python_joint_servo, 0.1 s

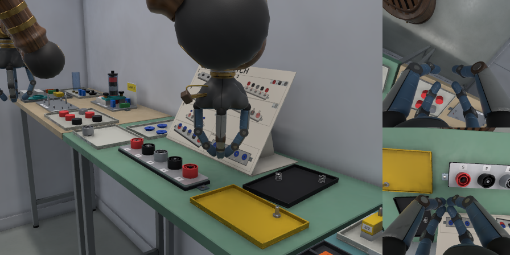R joints 57 49 -101 106 48 -92 5, 580 -189 86, 0 0 -100, 68 74 0, 11, tips 0 -15 178, 15 0 178, 0 15 178, -14 0 178. L joints -5 29 88 114 -31 -112 -111, 286 659 124, 0 0 -100, -96 26 0, 47, tips 0 33 179, 33 0 179, 0 -34 179, -34 0 179. Torso joints 552. Base. Camera 11 -828 371, 58 77 -26, 80 -60 1
right.servo_j([0.990, 0.858, -1.759, 1.848, 0.831, -1.611, 0.083])
right.gripper.move(0.011)
right.move_thumb(0.000, -0.015, 0.178)
right.move_index(0.015, 0.000, 0.178)
right.move_middle(0.000, 0.015, 0.178)
right.move_ring(-0.014, 0.000, 0.178)
left.servo_j([-0.090, 0.501, 1.541, 1.991, -0.542, -1.954, -1.934])
left.gripper.move(0.047)
left.move_thumb(0.000, 0.033, 0.179)
left.move_index(0.033, 0.000, 0.179)
left.move_middle(0.000, -0.034, 0.179)
left.move_ring(-0.034, 0.000, 0.179)
torso.move(0.552)
base.move(0.000, 0.000, 0.000)

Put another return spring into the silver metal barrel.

right.servo_j([0.908, 0.820, -1.753, 1.867, 0.797, -1.641, 0.187])
right.gripper.move(0.000)
right.move_thumb(0.000, -0.008, 0.174)
right.move_index(0.002, 0.000, 0.171)
right.move_middle(0.000, 0.002, 0.171)
right.move_ring(-0.001, 0.000, 0.171)
left.servo_j([-0.089, 0.501, 1.540, 1.990, -0.542, -1.954, -1.934])
left.move_thumb(0.000, 0.033, 0.178)
left.move_middle(0.000, -0.033, 0.179)
